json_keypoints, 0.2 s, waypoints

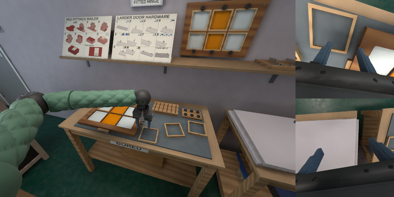R 485 -560 286, 0 0 -100, 0 100 0, 110. L 622 84 59, 1 1 -100, 14 99 1, 60. Base. Head 6 32. Camera 147 6 566, 84 9 -54, 10 -99 0
{"right": {"points": [484.9, -560.1, 406.0, 484.7, -625.0, 286.0, 484.6, -495.0, 286.1]}, "left": {"points": [621.7, 83.5, 178.7, 627.8, 123.7, 59.0, 616.8, 44.8, 58.4]}, "base": [0.0, 0.0, 0.000], "head": [0.103, 0.559]}

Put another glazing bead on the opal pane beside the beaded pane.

{"right": {"points": [484.9, -560.0, 406.1, 484.7, -624.8, 286.0, 484.7, -494.8, 286.2]}, "left": {"points": [604.9, 57.0, 169.5, 610.8, 96.5, 49.5, 600.3, 17.5, 49.5]}}
